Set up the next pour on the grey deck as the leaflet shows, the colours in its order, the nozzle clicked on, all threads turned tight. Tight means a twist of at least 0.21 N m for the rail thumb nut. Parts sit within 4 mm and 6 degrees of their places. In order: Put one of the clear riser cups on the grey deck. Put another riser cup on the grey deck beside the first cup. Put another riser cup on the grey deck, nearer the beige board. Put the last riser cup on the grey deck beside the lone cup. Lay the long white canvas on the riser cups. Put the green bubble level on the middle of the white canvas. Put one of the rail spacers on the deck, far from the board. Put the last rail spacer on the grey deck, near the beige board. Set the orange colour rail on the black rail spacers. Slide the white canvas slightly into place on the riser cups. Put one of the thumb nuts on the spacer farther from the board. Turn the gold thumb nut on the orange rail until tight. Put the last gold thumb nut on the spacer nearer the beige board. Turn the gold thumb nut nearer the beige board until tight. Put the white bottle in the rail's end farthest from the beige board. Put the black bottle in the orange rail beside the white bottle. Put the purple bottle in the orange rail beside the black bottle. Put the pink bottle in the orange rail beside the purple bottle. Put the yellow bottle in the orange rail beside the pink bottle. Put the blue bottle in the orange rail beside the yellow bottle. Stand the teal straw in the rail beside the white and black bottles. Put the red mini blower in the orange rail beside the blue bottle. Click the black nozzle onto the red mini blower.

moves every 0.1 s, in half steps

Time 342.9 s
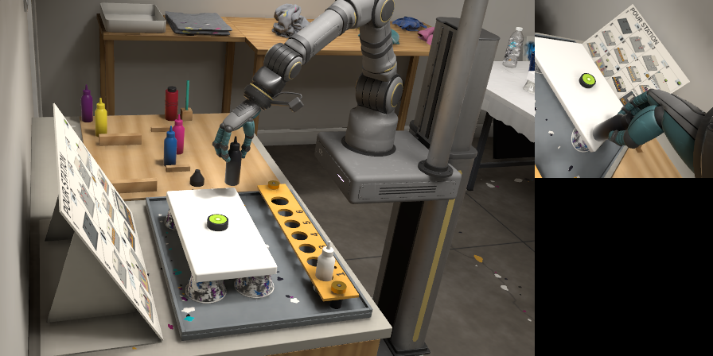C526 R500641554500600500417500445025t513520605i517558605m503557605e568572629

R603494395500484500500
R603494395499484498500
R601494398499486498500
R601494398497486499500
R601494398498486501500
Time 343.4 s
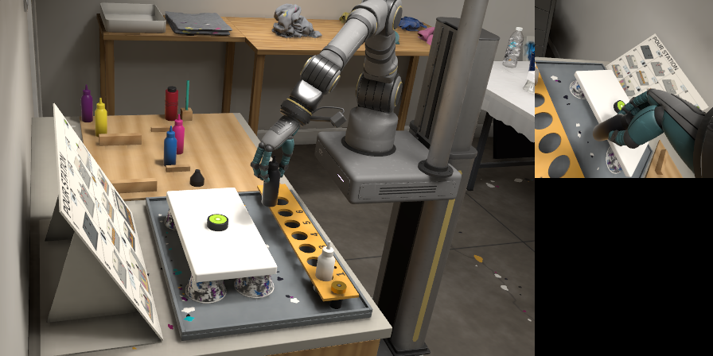C526 R520640533500600500422500437025t513520605i517558605m503557605e572575621

R601494398498484501500
R603496395500484500500
R597510402500486500500
R588536412500488500500
R567558435498490501500
